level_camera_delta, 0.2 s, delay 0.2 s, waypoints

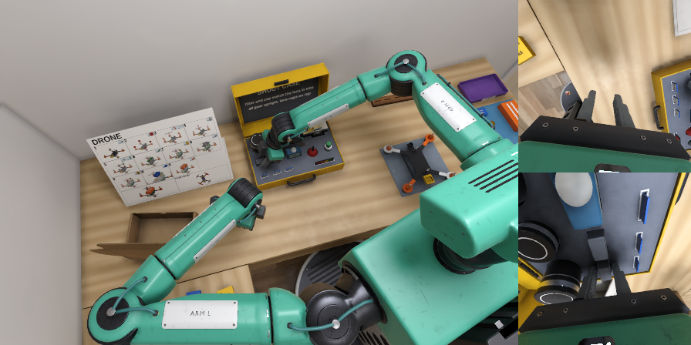R -67 1030 504, -40 91 -10, 25 0 -97, 28. L -94 946 264, 0 100 0, 28 0 96, 32. Base. Camera 1097, -7 91 40, 100 8 0

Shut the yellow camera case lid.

R501439502500502500500 L500500501500547500500 B500500500
